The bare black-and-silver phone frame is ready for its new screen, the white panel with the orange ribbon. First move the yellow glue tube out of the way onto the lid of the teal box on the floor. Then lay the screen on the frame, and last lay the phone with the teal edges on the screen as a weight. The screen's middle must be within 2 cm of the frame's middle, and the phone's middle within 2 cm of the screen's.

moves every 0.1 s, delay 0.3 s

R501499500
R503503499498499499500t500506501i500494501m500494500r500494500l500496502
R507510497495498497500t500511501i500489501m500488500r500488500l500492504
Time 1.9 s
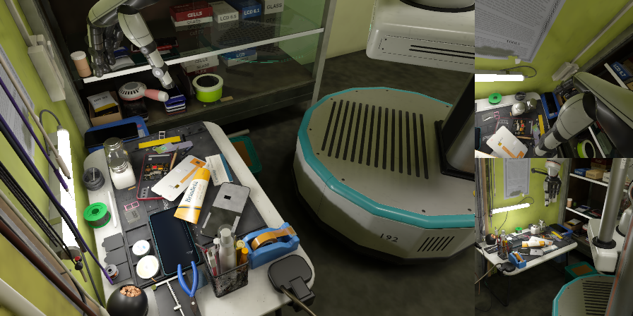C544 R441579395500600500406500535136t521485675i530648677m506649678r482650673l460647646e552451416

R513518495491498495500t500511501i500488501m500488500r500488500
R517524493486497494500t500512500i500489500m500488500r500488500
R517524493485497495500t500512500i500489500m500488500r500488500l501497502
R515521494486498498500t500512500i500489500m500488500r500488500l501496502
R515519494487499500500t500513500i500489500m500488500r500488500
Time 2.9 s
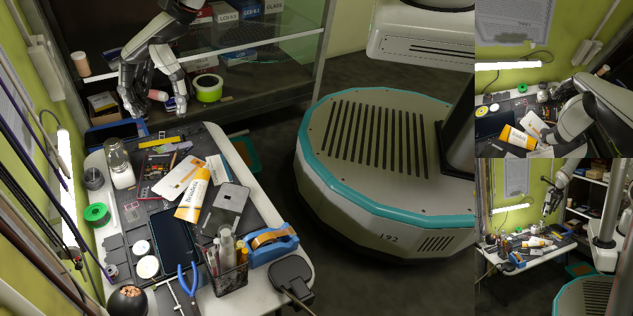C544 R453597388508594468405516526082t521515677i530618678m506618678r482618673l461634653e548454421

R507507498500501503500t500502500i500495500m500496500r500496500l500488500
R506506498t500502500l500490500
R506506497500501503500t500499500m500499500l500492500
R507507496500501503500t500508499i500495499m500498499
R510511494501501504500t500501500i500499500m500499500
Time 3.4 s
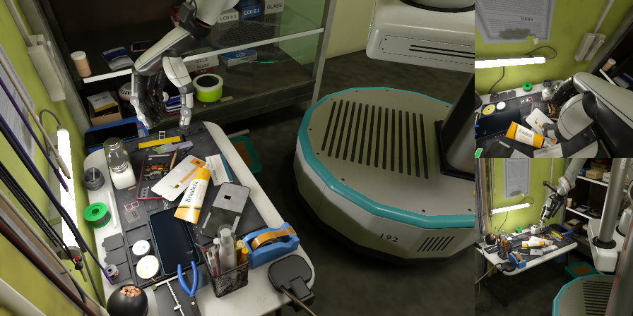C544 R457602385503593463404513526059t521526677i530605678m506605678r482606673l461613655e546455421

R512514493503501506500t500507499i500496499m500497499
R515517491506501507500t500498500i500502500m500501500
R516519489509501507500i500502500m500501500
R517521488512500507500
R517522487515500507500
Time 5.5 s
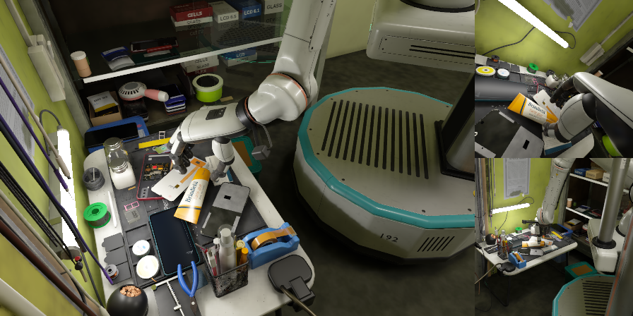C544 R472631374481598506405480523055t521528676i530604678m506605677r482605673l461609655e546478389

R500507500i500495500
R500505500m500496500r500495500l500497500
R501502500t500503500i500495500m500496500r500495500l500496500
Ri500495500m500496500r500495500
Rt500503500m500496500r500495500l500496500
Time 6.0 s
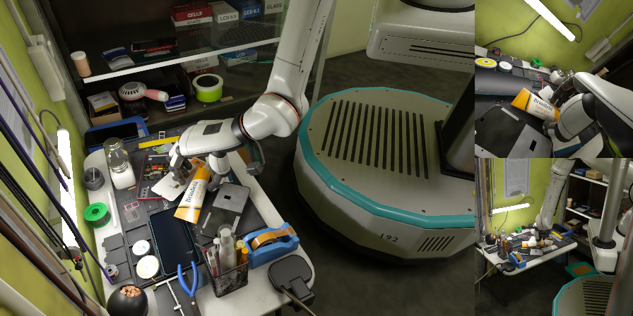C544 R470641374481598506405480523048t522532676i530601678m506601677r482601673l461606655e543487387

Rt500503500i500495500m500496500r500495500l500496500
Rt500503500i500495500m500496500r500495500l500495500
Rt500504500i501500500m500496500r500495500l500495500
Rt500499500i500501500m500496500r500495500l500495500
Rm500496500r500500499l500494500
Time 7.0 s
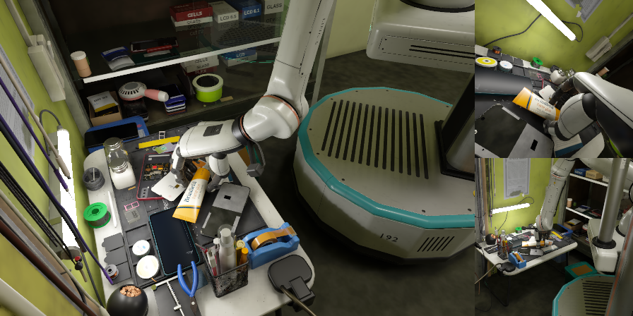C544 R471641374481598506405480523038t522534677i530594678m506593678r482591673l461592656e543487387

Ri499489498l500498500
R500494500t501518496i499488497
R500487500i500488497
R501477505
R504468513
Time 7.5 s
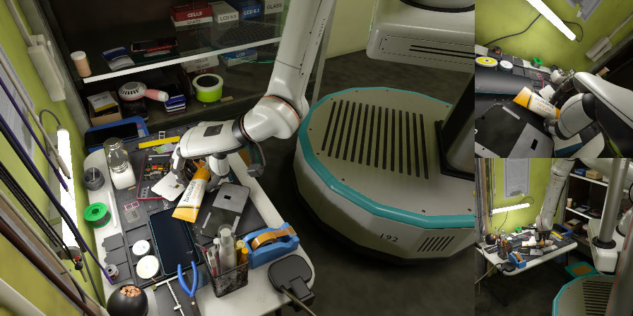C544 R471641374481598506405480523035t522537676i529594678m506592678r482590673l461591655e543487387

R509473526500500499500
R515485541500500498500
R518495551
R518498552499500498500
R518499552499501498500
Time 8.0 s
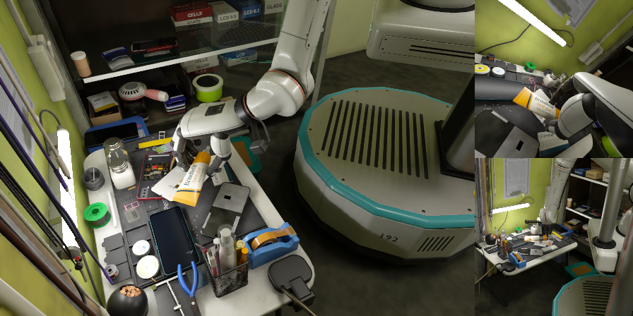C544 R473629380481598506405480523035t522536676i530593678m506592678r482590673l461590655e545475392

R518500551500501498500
R518499551500500498500
R519499551500500497500
R519500551500501497500
R518501552500501498500
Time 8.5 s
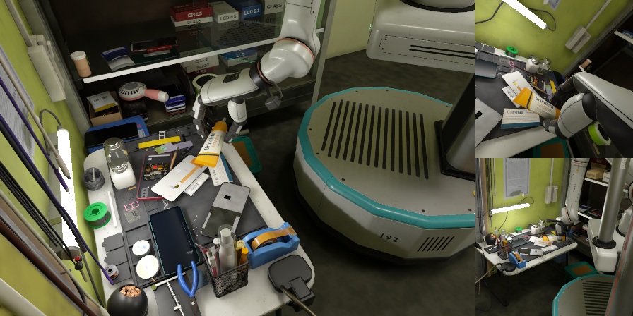C544 R482628408484599505404483523035t522536676i530593678m506592678r482590673l461590655e540469408

R517504550499500498500
R518508551499500497500
R517516547500501498500t500518496
R516525544500501498500
R512535534500501498500
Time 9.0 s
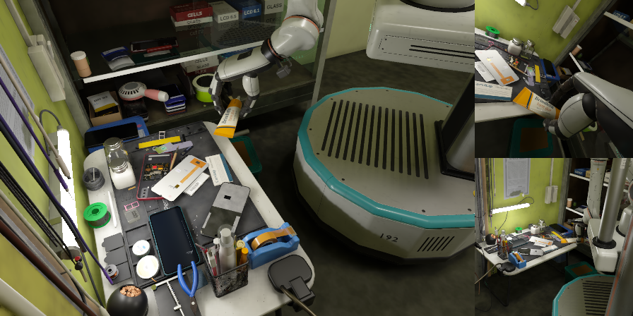C544 R493629436489599504403488523035t522536676i530593678m506592678r482590673l461590655e536467431

R508544523500501498500
R505550512
R501552505500500499500
R498551500500500499500
R496549498
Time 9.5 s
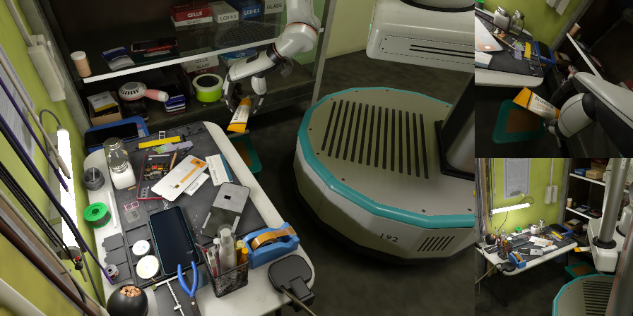C544 R500646456493600503403493523035t522536676i530593678m506592678r482590673l461590655e529482453

R494537496
R492524495
R492511496
R497503498500500500500
hold
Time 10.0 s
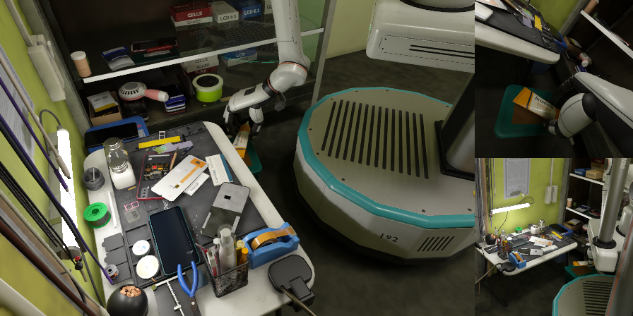C544 R498674457495600503403495523035t522536676i530593678m506592678r482590673l461590655e523510454

hold
R500499500
Rt499518496
R499500500
R493505496
R488510494
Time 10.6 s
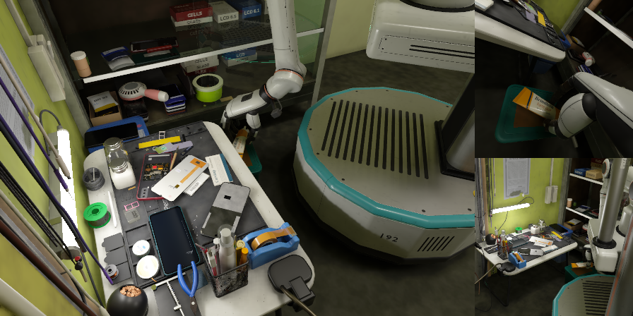C544 R497676456495600503403495523035t522536676i530593678m506592678r482590673l461590655e523511453

R490513495
R495512498
R499511499
R500507499
R500503500
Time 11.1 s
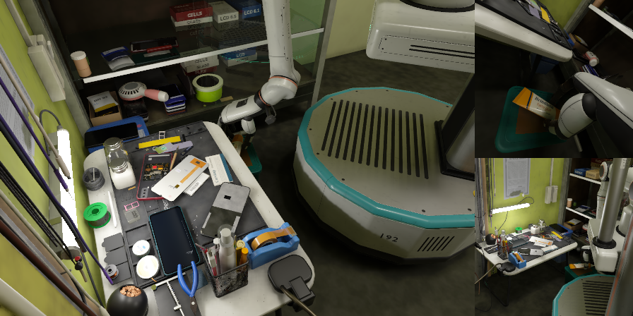C544 R493681454496600503403495523035t521536677i530593678m506592678r482590673l461590655e523515450

hold
hold
hold
hold
hold
R501498500
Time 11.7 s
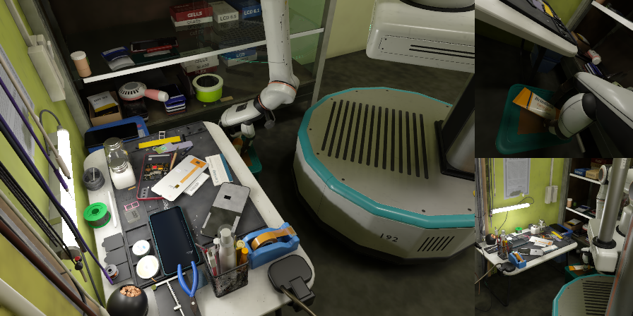C544 R493684454495600503403495523035t521536677i530593678m506592678r482590673l461590655e523519450

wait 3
Rt500509498i500495498m500498499r500499500
Rt500499500i500501500m500501500r500501500
Rl500501500
Rt500499500i500502500m500502500r500502500l500502500
Rt500498500i500502500m500502500r500503500l500503500
Rt500497500i500503500m500504500r500504500l500504500
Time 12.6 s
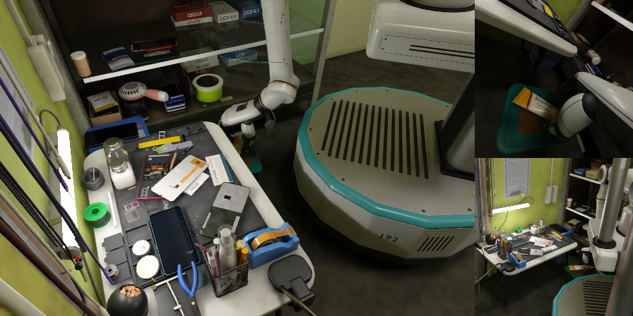C544 R493684454495600503403495523038t521535677i530594678m506593678r482591673l461590655e523519450

Rt500495500i500506500m500507500r500510500l500510500
Rt500498500l500512500
hold
Rt500502500i500500499r500501500l500504499
R502493500t500496500i500505500m500505500r500505500l500506499
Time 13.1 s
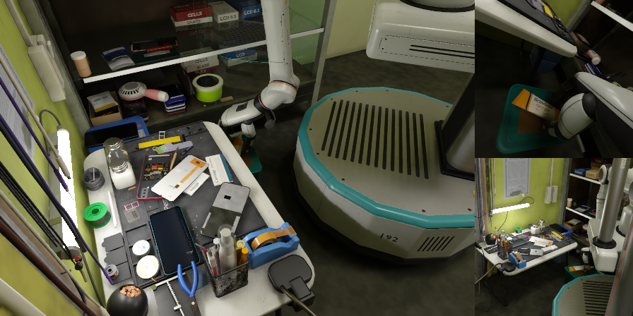C544 R493684454495600503403495523049t521530677i530601678m505600678r482600673l461600656e523519450

R504483501t500490500i500510500m500511500r500511500l500511500
R509474505i500510500l501510500
R517469508l500506500
R520472508l500502500
R517482507
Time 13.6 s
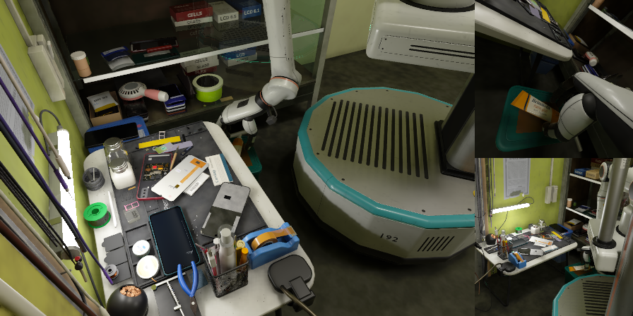C544 R494679454495600503403494523062t521525677i530608678m505608678r482609673l460612655e523516450

R511492505
hold
hold
R500499500
hold
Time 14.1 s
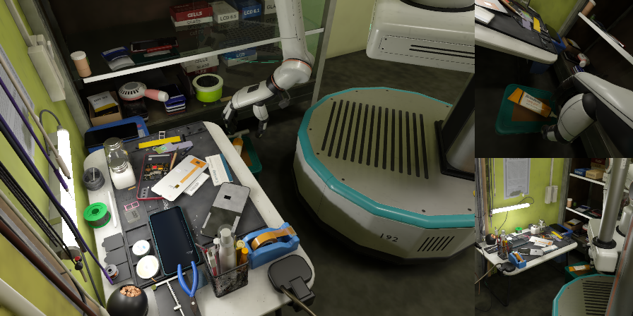C544 R502669458495600503403494523070t521521677i530612678m505612678r482613673l461616655e524505456

Rt500498500i499503501m500499500
Rt500490501i498513502m500483493r500490497l501497500
Rt500477501i495525501m502459468r502462479l504473495
Rt500471499i493526499m503453441r503447451l509444472
Rt501475498i494523497m502472443r503457432l508444442
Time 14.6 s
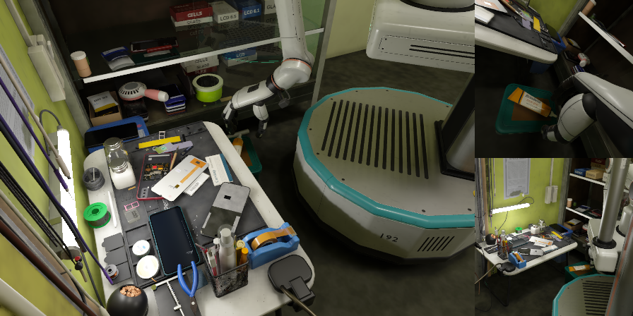C544 R502669458495600503403495523071t521520677i530614678m505611678r482613673l461616655e524505456

Rt500484498m501490466l503469438
Rm501497489
Rm500499493l500502486
Rt500501500i499499500r500502493l501501495
R501492500t500506501i499494501
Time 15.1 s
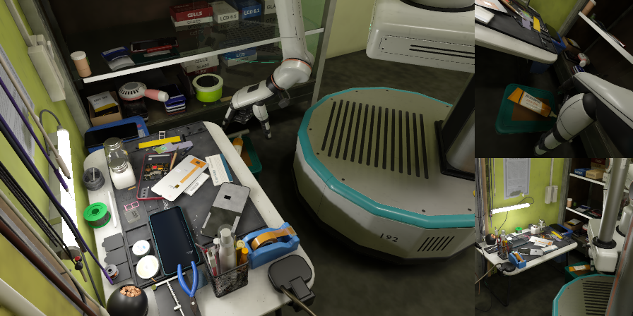C544 R502669458495600503403495523098t521485676i522647677m508563612r485555602l469554593e524505456

R501481500500501500500t500511501i499489501
R499467498500502500500t500515501i500491500m500500499
R497457495500503500500t500513501i500493499
R493451489500503499500t500512500i500493499
R489451481499504499500t500512500i500490500
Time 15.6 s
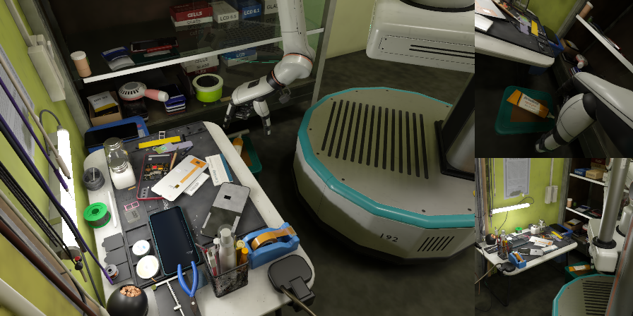C544 R502661457495600503403495525081t521496677i521634679m508562606r486557594l470556584e525497455

R485458472499504499500t500510500i500489500
R480464464500504499500t500511500i500489500
R476473459500505499500t500510499i500489499
R475481456500505499500t500509496i500489492
R474488454499505499500t500507493i500495497
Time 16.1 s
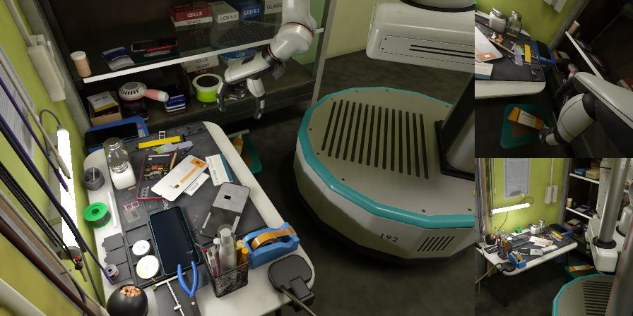C544 R496640448496600502405495531059t521512677i521622678m508562605r486557594l470556584e531476443

R474493453499505499500t500503496i500497494
R474495453500504499500i500499497
R474495453500504499500t500497504
R473495453499504500500
R473496453499505500500t500501498
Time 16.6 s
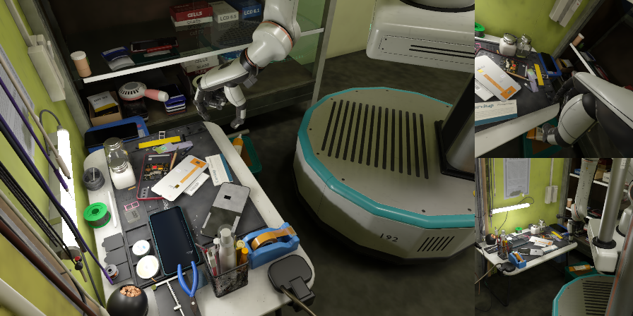C544 R480632420498600502409497542041t521523671i521609671m508562605r486557594l470556584e538468417

R473496454500504500500t500503499i500498500
R473495453499504500500t500501499i500501500
R474496453499504500500t500501497i500501500
R476496456500503500500i500501500
R481496465500502500500
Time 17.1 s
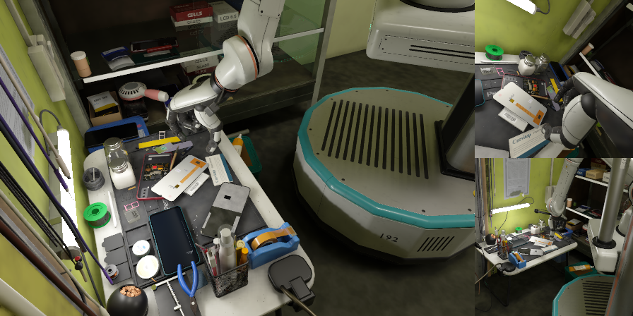C544 R465630394499600501413499549040t521523673i521608670m508562605r486557594l470556584e540474402

R486497475499501500500t499500498
R492498487
R497498495
hold
hold
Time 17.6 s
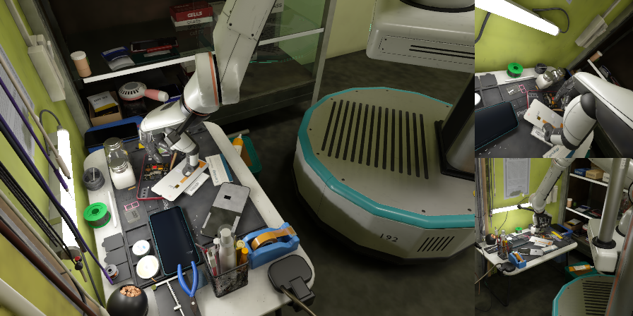C544 R456629377500600501415500553040t521524669i521609670m508562605r486557594l470556584e540481395

R501500501
R497507498
R494515494
R494521493500500501500
R494523493
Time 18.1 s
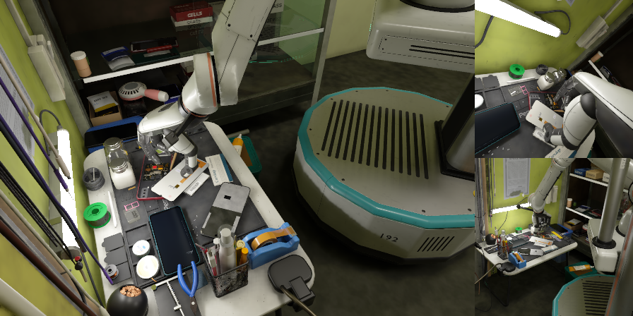C544 R455630376500600500415500552040t521524668i521609670m508562605r486557594l470556584e539483395

R496519496
R499513498
R500508500
R500506500
hold
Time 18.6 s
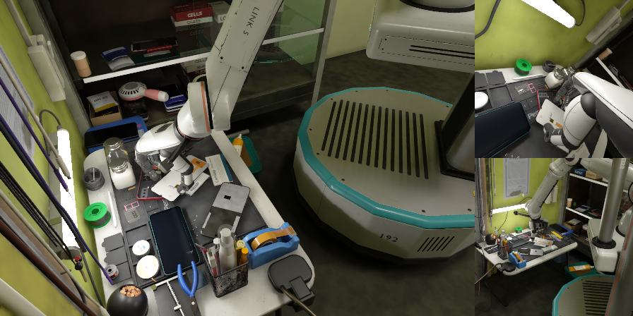C544 R453641374500600500415500552040t521524668i521609670m508562605r486557594l470556584e537493393

R501501500t500501497i500498497
Rt501504500i501496500m500500499
Rt501506500i501495500m500500496r500500496l500500497
R500500500m500500495l501500496
Rt501506498i501495498m500500495r500500496
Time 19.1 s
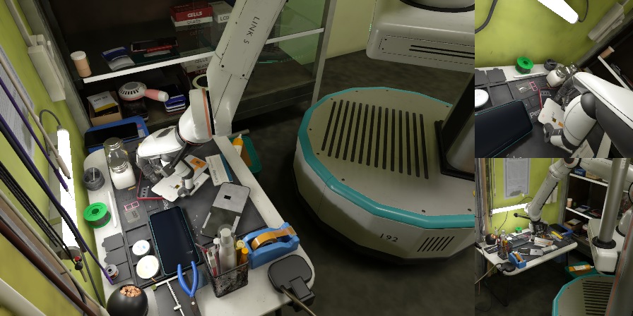C544 R453643373499600500415499552039t521525667i521608668m508562605r486557594l470556584e537496392

Ri500496498m501500496r500501496l501501497
Ri500496498m501500496l500501497
Rt500504499i500495499m500500496r500501496
Rt500505499m500500496r500501496l500501497
Rt500506499i501494499m500501496
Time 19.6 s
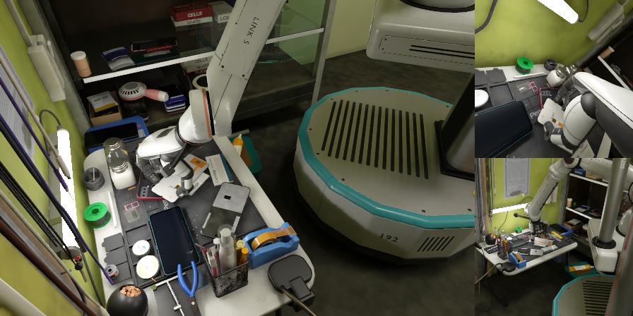C544 R452643373499600500415499552035t522528666i521606668m509562598r486558588l470557579e537496392

Rt500507499i501493499m500501496r500501497l501501497
Rt500508498m500501497r500501497l501501497
hold
Rt501508498m500500498r500501497l500501498
hold
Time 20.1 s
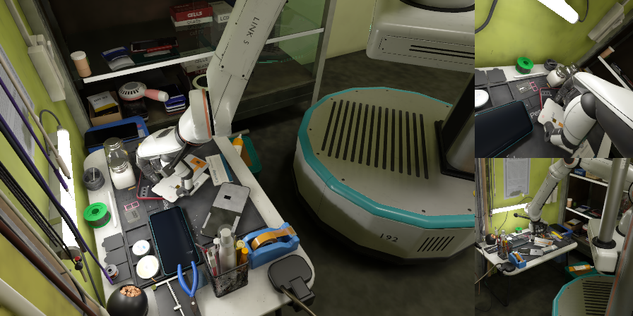C544 R452643373499600500415499553035t521528666i521606668m509563592r486559583l470558575e537496392

Rr499502498
hold
R501500501
R501500501
R501499501
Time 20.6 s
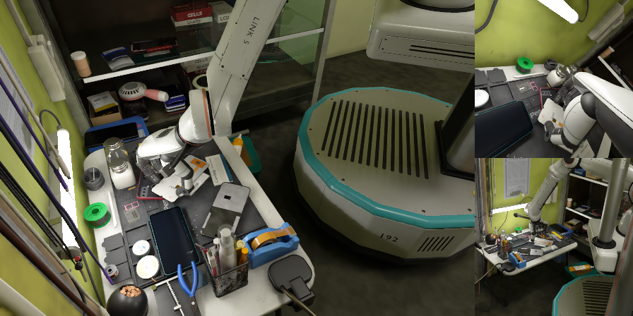C544 R452643373499600500415499552033t521529666i521604668m509563590r486560580l469559573e537496392

R501497501
R500496500i501494499m500501499
R500495500
R501495500
hold
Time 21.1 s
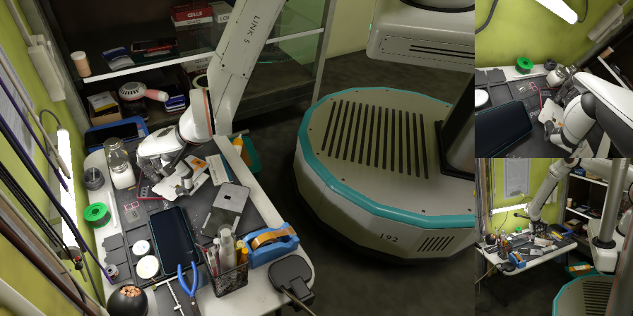C544 R452643373499600500415499552032t522530666i521604668m509563590r485561580l469559573e537496392

hold
hold
hold
R500499501
hold
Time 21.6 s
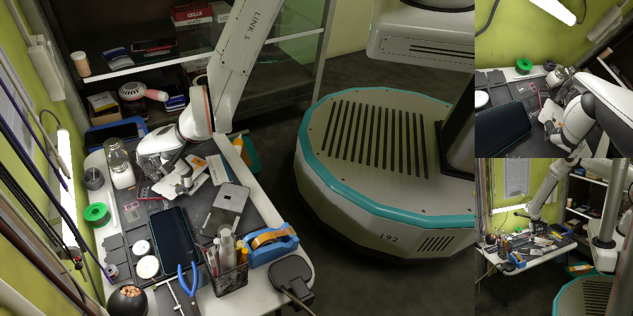C544 R453641373499600500415499552032t522530666i522603668m509564589r485561580l469559573e537494392

R500494500t499504499i501495498
R501487500t499503499i501496498
R504481497500499500500t499502499i500497498
R510478492501497500500
R518483484501495499500i500498499
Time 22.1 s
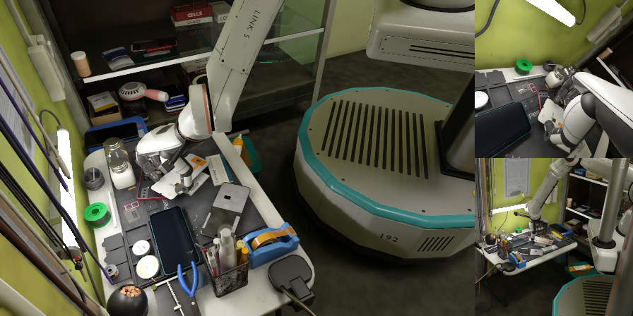C544 R452640373499600500415499552033t522530666i522603667m509564589r485561580l469559573e537494392

R527491476501494499500
R532497472501493499500m500499501
R533499472501493499500
R533499472501492499500r500500501
R533499472501492499500t500502499m500500501l500500501
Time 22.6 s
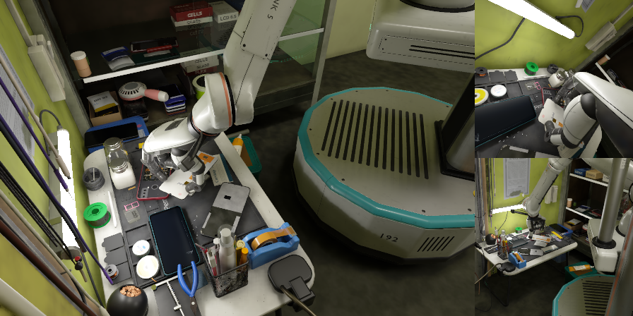C544 R463633363499600501410499544033t521529665i522603666m509564589r485561580l469559573e544484388

R531501474500493499500
R528506478500495499500t501502499
R522509484500496499500
R515509491500497499500
R507506497
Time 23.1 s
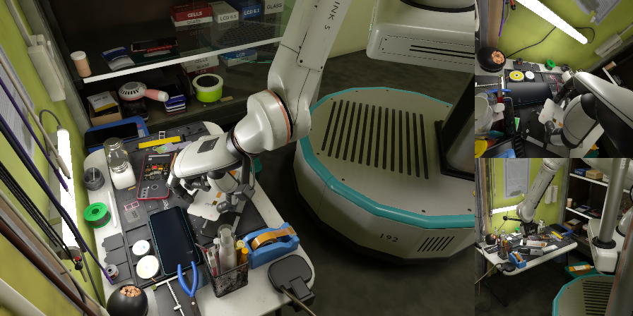C544 R479633350500600503406499533033t521529665i522603666m509564590r486560581l469559573e551481381

Rl501499500
Rm500500501
R500499501500500499500
hold
Ri500498499
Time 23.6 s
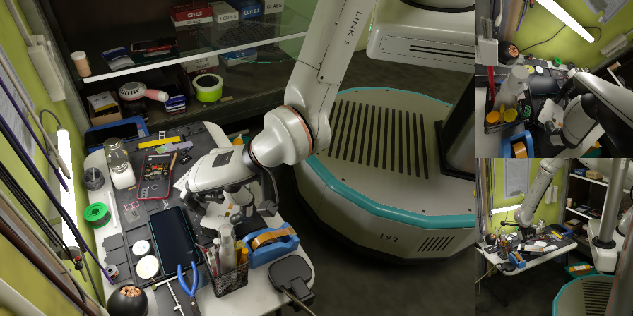C544 R484637346500600503404499530033t522529665i522603666m509564591r486560581l469559573e554483377

hold
R500503500500499500500t500503499
R500508500500498500500
R500510501
R500508500
R499506500
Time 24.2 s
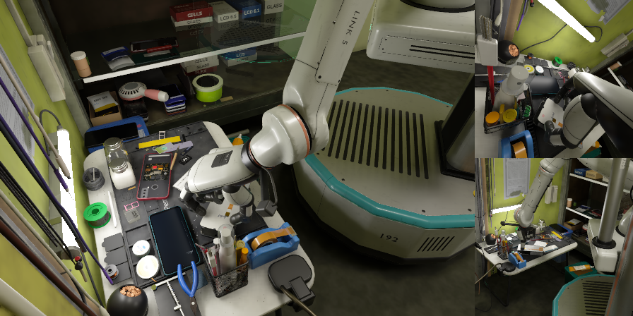C544 R484637346501600503404500529033t522529664i522603666m509564591r486560581l469558573e553484377

R500507500
R500505500
hold
hold
hold
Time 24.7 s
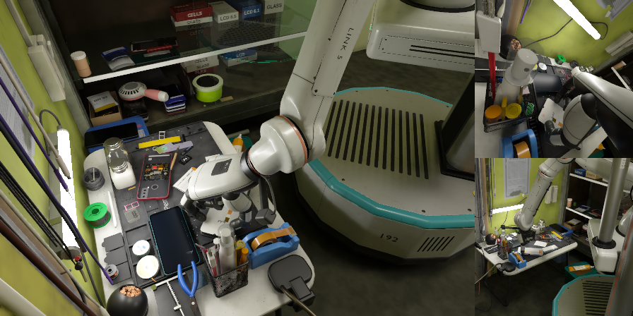C544 R484643346501600504404500528033t522529664i522604666m509564591r486560581l469558573e552489376

Rt500502500i501498500m500499501r500499502l501500502
R500498501t500499501i500501501m500499507l500500504
Rt500496503i500504503m500500509r500498509l501496506
R500497500t499497502m500500509r500499506l501498508
R501497500t500497502i500503502m500500508r500499504
R501496500m500499505r500500503l500501504
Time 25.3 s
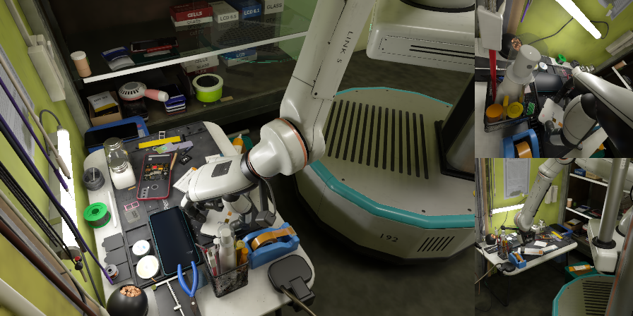C544 R484643346501600503404500528033t522529664i522604666m509563593r486560583l469558575e552489376

R501494501t500498501r500500503l500500502
R500490501t500498503i500502504r500500503
R498486501t503496507i500504507r500500503l501499501
R496481502t503497507r500499502
R490477505
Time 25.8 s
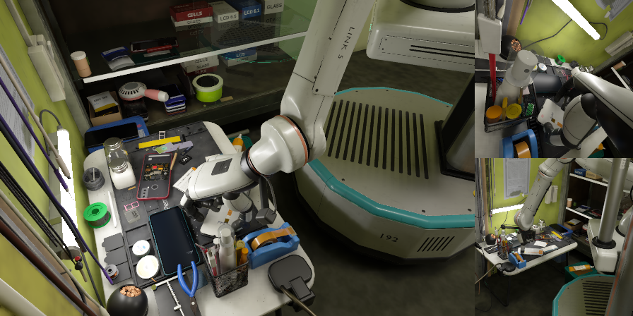C544 R484641346501600503404500528038t522525667i522608669m509562605r486558591l469556584e552487376

R486478507t499500502
R487483506500500500500t497500500
R490488504
R495494503
R499498501t500499500
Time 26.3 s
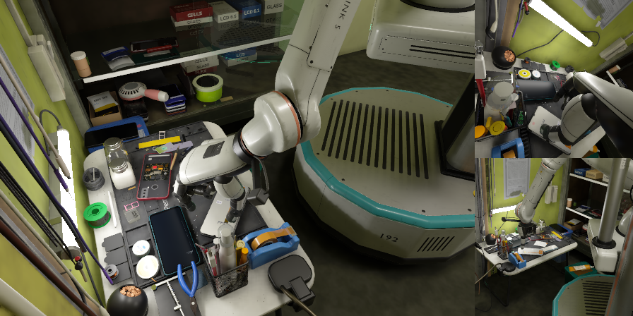C544 R480632348501600503404500528044t524522675i522612676m509562605r486557593l470555585e552480380

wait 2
Rt500499501i500502501m500500502
Rt500491502i502511503m499501516
Rt500479503i506521504m498513545
Rt500474501i508528500m498553565
Rt500477499i508524498m501583554
